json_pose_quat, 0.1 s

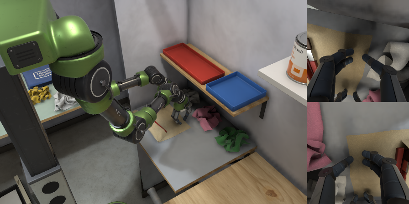R 579 43 928, 0 0 -100, -100 -1 0, 20, tips 0 -19 145, 12 18 147, -12 18 146. L 581 206 929, 0 0 -100, 100 7 0, 20, tips 0 19 145, 12 -18 147, -12 -18 147. Base. Camera -50 -884 1997, 35 68 -64, 86 -50 -7
{"right": {"position": [0.579, 0.043, 0.928], "rotation": [0.002, 0.709, -0.705, -0.001], "gripper": 0.020, "thumb": [0.000, -0.019, 0.145], "index": [0.012, 0.018, 0.147], "middle": [-0.012, 0.018, 0.146]}, "left": {"position": [0.581, 0.206, 0.929], "rotation": [0.000, -0.681, -0.732, 0.000], "gripper": 0.020, "thumb": [0.000, 0.019, 0.145], "index": [0.012, -0.018, 0.147], "middle": [-0.012, -0.018, 0.147]}, "base": [0.000, 0.000, 0.000]}

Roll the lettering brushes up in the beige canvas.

{"right": {"position": [0.580, 0.043, 0.923], "index": [0.012, 0.017, 0.147]}, "left": {"position": [0.585, 0.205, 0.923], "rotation": [0.001, -0.684, -0.729, 0.001], "thumb": [0.000, 0.019, 0.146], "middle": [-0.012, -0.019, 0.147]}}
